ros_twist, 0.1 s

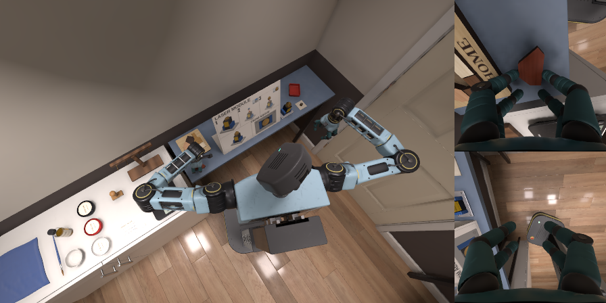R 337 -353 204, 0 0 -100, -94 -35 0, 42, tips 19 -29 131, 19 29 131, -19 29 131, -19 -29 131. L 327 331 23, -1 16 -99, -100 -8 0, 34, tips 18 25 131, 19 -25 131, -19 -19 131, -19 21 131. Base. Camera -70 209 1206, 36 -6 -93, -17 -99 0

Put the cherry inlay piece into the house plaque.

right_twist: {linear: {x: 0.000, y: 0.000, z: 0.000}, angular: {x: 0.00, y: 0.00, z: 0.00}}
right_gripper: {position: 0.042}
right_thumb: {thumb_x: 0.000, thumb_y: 0.000, thumb_z: 0.000}
right_index: {index_x: 0.000, index_y: 0.000, index_z: 0.000}
right_middle: {middle_x: 0.000, middle_y: 0.000, middle_z: 0.000}
right_ring: {ring_x: 0.000, ring_y: 0.000, ring_z: 0.000}
left_twist: {linear: {x: 0.000, y: 0.000, z: 0.000}, angular: {x: 0.00, y: 0.00, z: 0.00}}
left_gripper: {position: 0.015}
left_thumb: {thumb_x: 0.000, thumb_y: -0.026, thumb_z: -0.006}
left_index: {index_x: 0.000, index_y: 0.027, index_z: -0.004}
left_middle: {middle_x: 0.000, middle_y: 0.033, middle_z: -0.006}
left_ring: {ring_x: 0.000, ring_y: -0.033, ring_z: -0.006}
cmd_vel: {linear: {x: 0.000, y: 0.000}, angular: {z: 0.00}}
